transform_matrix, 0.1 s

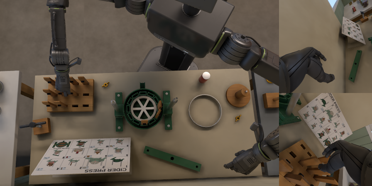R 496 -364 910, 13 -17 -98, 81 58 0, 28, tips 13 19 105, 20 60 106, 6 60 105, -9 33 55, -18 33 50. L 432 399 1141, 10 -4 -99, -93 34 -11, 32, tips 13 -9 104, 13 -70 106, 5 -36 62, -9 -34 56, -18 -32 50. Base. Camera 550 77 2048, -18 -11 -98, -50 87 0
right matrix: -0.568 0.814 0.126 0.496 0.795 0.581 -0.173 -0.364 -0.214 0.002 -0.977 0.910; gripper: 0.028; thumb: 0.013 0.019 0.105; index: 0.020 0.060 0.106; middle: 0.006 0.060 0.105; ring: -0.009 0.033 0.055; little: -0.018 0.033 0.050
left matrix: -0.342 -0.935 0.100 0.432 -0.940 0.339 -0.041 0.399 0.004 -0.108 -0.994 1.141; gripper: 0.032; thumb: 0.013 -0.009 0.104; index: 0.013 -0.070 0.106; middle: 0.005 -0.036 0.062; ring: -0.009 -0.034 0.056; little: -0.018 -0.032 0.050
base: 0.000 0.000 0.000

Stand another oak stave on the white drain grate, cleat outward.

right matrix: -0.568 0.814 0.125 0.496 0.795 0.581 -0.174 -0.364 -0.214 0.001 -0.977 0.886; thumb: 0.012 0.020 0.105; index: 0.019 0.060 0.105; middle: 0.005 0.059 0.105
left matrix: -0.342 -0.935 0.100 0.432 -0.940 0.339 -0.041 0.399 0.005 -0.108 -0.994 1.141; thumb: 0.013 -0.009 0.105; middle: 0.005 -0.037 0.062; ring: -0.009 -0.034 0.055
